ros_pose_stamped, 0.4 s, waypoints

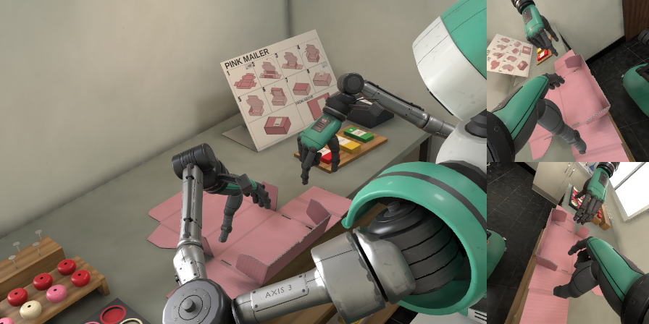R 449 -142 142, 1 3 -100, 22 97 3, 52, tips 15 1 124, 15 92 125, 7 44 74, -10 40 66, -21 39 59. L 460 106 142, -1 1 -100, -8 100 1, 96, tips 15 26 115, 21 -118 117, 4 -118 118, -13 -119 115, -28 -111 98. Base. Camera -194 723 808, 62 -60 -50, -73 -68 -9
right_pose: {position: {x: 0.4485, y: -0.1422, z: 0.1416}, orientation: {x: 0.112, y: 0.994, z: 0.016, w: 0.002}}
right_gripper: {position: 0.0523}
right_thumb: {thumb_x: 0.0152, thumb_y: 0.0008, thumb_z: 0.1244}
right_index: {index_x: 0.0154, index_y: 0.0919, index_z: 0.1251}
right_middle: {middle_x: 0.0067, middle_y: 0.0442, middle_z: 0.0737}
right_ring: {ring_x: -0.0096, ring_y: 0.0403, ring_z: 0.0657}
right_little: {little_x: -0.0211, little_y: 0.0393, little_z: 0.0594}
left_pose: {position: {x: 0.4605, y: 0.1055, z: 0.1422}, orientation: {x: 0.038, y: -0.999, z: -0.007, w: 0.006}}
left_gripper: {position: 0.0960}
left_thumb: {thumb_x: 0.0149, thumb_y: 0.0255, thumb_z: 0.1152}
left_index: {index_x: 0.0208, index_y: -0.1175, index_z: 0.1170}
left_middle: {middle_x: 0.0038, middle_y: -0.1182, middle_z: 0.1183}
left_ring: {ring_x: -0.0125, ring_y: -0.1186, ring_z: 0.1146}
left_little: {little_x: -0.0284, little_y: -0.1107, little_z: 0.0979}
base: {forward: 0.0000, left: 0.0000, turn_left: 0.000}

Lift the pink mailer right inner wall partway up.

right_pose: {position: {x: 0.4489, y: -0.1661, z: 0.1271}, orientation: {x: 0.250, y: 0.967, z: 0.040, w: 0.012}}
right_gripper: {position: 0.0293}
right_thumb: {thumb_x: 0.0163, thumb_y: 0.0158, thumb_z: 0.1071}
right_index: {index_x: 0.0161, index_y: 0.0763, index_z: 0.1075}
right_middle: {middle_x: 0.0066, middle_y: 0.0442, middle_z: 0.0738}
right_little: {little_x: -0.0209, little_y: 0.0393, little_z: 0.0595}
left_pose: {position: {x: 0.4750, y: 0.0638, z: 0.1349}, orientation: {x: 0.070, y: -0.997, z: -0.006, w: 0.006}}
left_thumb: {thumb_x: 0.0149, thumb_y: 0.0172, thumb_z: 0.1206}
left_index: {index_x: 0.0207, index_y: -0.1040, index_z: 0.1250}
left_middle: {middle_x: 0.0038, middle_y: -0.1057, middle_z: 0.1252}
left_ring: {ring_x: -0.0125, ring_y: -0.1048, ring_z: 0.1218}
left_little: {little_x: -0.0282, little_y: -0.1022, little_z: 0.1037}
base: {forward: -0.0001, left: 0.0000, turn_left: 0.000}
